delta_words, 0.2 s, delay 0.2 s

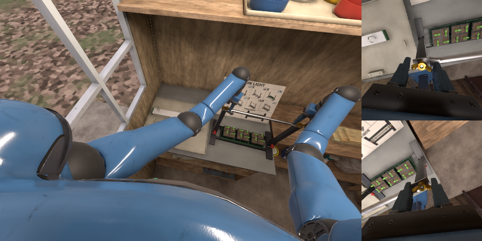R 640 627 357, 0 100 0, 83 0 -56, 41. L 258 627 467, 0 100 0, 80 0 -60, 49. Base. Camera 952, 0 86 51, 100 0 0

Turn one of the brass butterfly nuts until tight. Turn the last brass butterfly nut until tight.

R down 1 ccw 1 open 11 L right 0 ccw 1 open 3 B500500500
